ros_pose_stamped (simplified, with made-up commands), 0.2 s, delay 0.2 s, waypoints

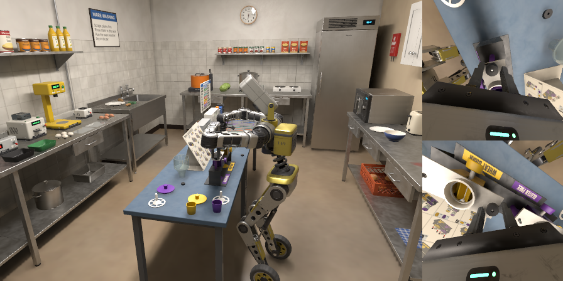R 384 -21 193, 0 0 -100, -82 58 0, 36. L 336 182 193, 0 0 -100, 97 -23 0, 36. Base. Camera -424 1694 875, 44 -84 -32, -89 -46 -2
right_pose: {position: {x: 0.3843, y: -0.0213, z: 0.1929}, orientation: {x: -0.459, y: 0.888, z: -0.001, w: 0.000}}
right_gripper: {position: 0.0364}
left_pose: {position: {x: 0.3356, y: 0.1822, z: 0.1930}, orientation: {x: 0.785, y: 0.619, z: 0.001, w: 0.002}}
left_gripper: {position: 0.0357}
base: {forward: 0.0000, left: 0.0000, turn_left: 0.000}

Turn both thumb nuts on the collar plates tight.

right_pose: {position: {x: 0.3838, y: -0.0209, z: 0.1934}, orientation: {x: -0.811, y: 0.585, z: -0.001, w: 0.001}}
left_pose: {position: {x: 0.3359, y: 0.1813, z: 0.1931}, orientation: {x: 0.420, y: 0.907, z: -0.002, w: -0.001}}
